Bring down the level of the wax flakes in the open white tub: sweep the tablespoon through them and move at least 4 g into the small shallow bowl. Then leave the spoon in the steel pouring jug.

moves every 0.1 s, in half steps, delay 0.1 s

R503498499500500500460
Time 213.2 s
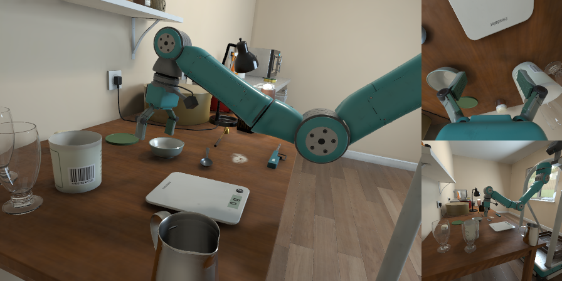C518 R470556420485599497446489417096

R504498502498506499460
R504498506496514500460
R508500512494526499500
R513504519487542499460
R516504524484556497460
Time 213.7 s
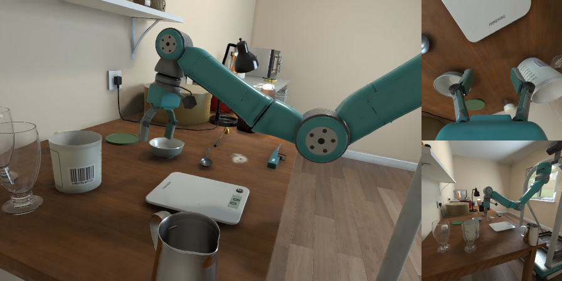C518 R471557422485599495433486427064

R518506530482566496476
R519506530480570496500
R520506529479570493500
R520506529479572493500
R520506529480572491500
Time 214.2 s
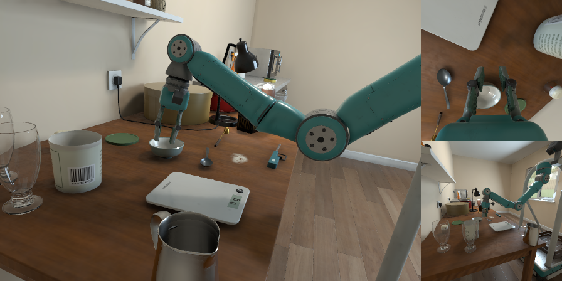C518 R476559431483598486402482493031

R522504529480570491500
R522504529478570490500
R522504529479570488500
R522502529479570488500
R521502527477570488500
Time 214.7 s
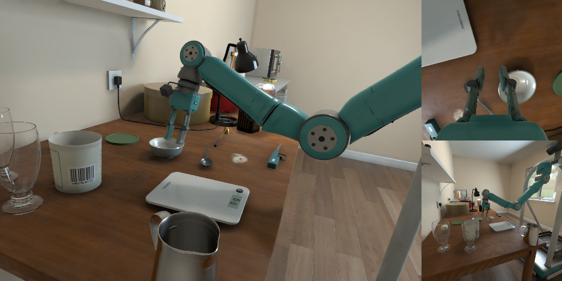C518 R481561438481596479416495554030

R523504528476570485500
R523504528477568483500
R523502528477568483500
R524502526477568483500
R525504527477568483500
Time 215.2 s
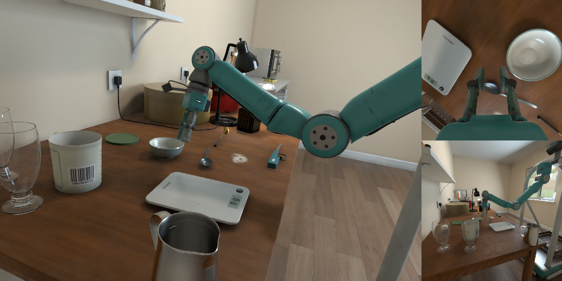C518 R488563447478593471475524594030

R525504527475568482500
R525502527474568480500
R524502526475566478500
R524504526475566478500
R525504527473566477500
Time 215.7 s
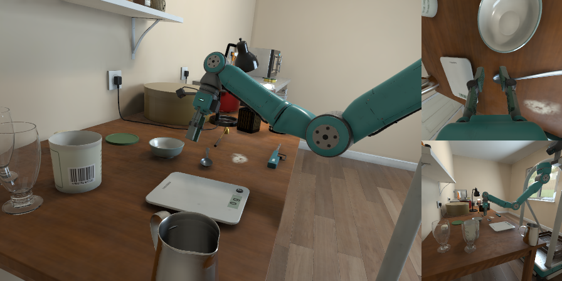C518 R494564454474590464535543583031

R528502526473564477500
R527504527472564474500
R526506525472564474500
R527508527473562473500
R527510527471562472500
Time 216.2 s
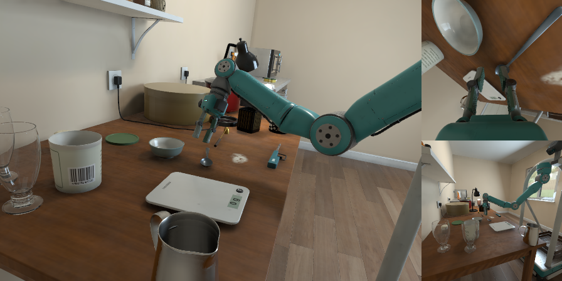C518 R502567462471585457587542525031

R525514527473556473500
R525520522475546472500
R521520518484532478500
R512518512491516485500
R507512505495506491500
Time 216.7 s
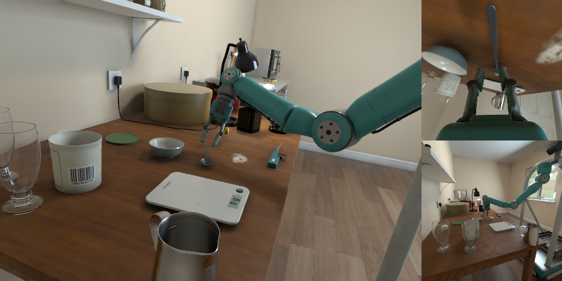C518 R507572468472583452596524484031

hold
R503498499
hold
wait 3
R501494498
hold
